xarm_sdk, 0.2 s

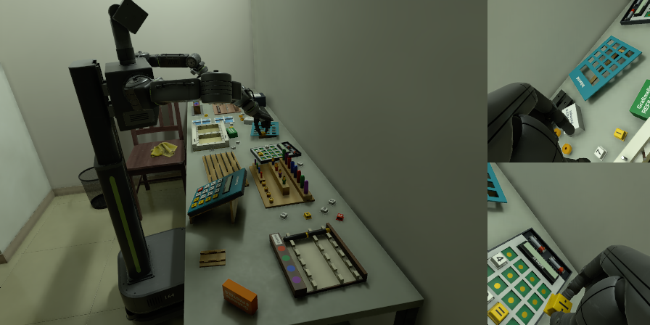R 534 -191 142, 0 0 -100, 100 7 0, 5, tips 12 27 104, 13 54 105, 5 37 56, -8 35 50, -18 34 46. L 475 320 212, 0 0 -100, -91 42 0, 17, tips 13 -18 105, 13 -60 106, 5 -37 62, -8 -34 56, -18 -33 50. Base. Camera 28 -1350 640, 30 84 -45, 93 -36 -7
right.set_servo_cartesian([533.7, -190.5, 141.8, -179.9, 0.1, 94.3])
right.set_gripper_position(54)
right.move_thumb(12.5, 27.4, 104.4)
right.move_index(12.7, 53.5, 105.2)
right.move_middle(5.3, 36.7, 56.3)
right.move_ring(-8.0, 34.6, 50.2)
right.move_little(-18.1, 33.8, 45.7)
left.set_servo_cartesian([474.6, 320.1, 211.9, 179.9, 0.1, -115.1])
left.set_gripper_position(181)
left.move_thumb(12.7, -18.4, 104.6)
left.move_index(12.7, -59.7, 105.5)
left.move_middle(5.5, -36.5, 62.0)
left.move_ring(-7.9, -33.6, 55.6)
left.move_little(-17.8, -32.9, 50.4)
base.move(0.0, 0.0, 0.0)

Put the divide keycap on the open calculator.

right.set_servo_cartesian([547.5, -192.0, 127.7, -179.9, -1.1, 92.8])
right.set_gripper_position(0)
right.move_thumb(13.6, 34.5, 102.6)
right.move_index(13.7, 46.5, 103.3)
right.move_middle(5.2, 36.6, 56.9)
right.move_ring(-8.0, 34.7, 50.0)
right.move_little(-17.9, 33.9, 45.8)
left.set_servo_cartesian([474.6, 319.6, 212.1, 179.9, 0.0, -115.1])
left.set_gripper_position(177)
left.move_thumb(12.8, -18.3, 104.6)
left.move_index(12.3, -58.8, 105.4)
left.move_middle(5.5, -36.6, 62.2)
left.move_little(-17.6, -32.9, 50.5)
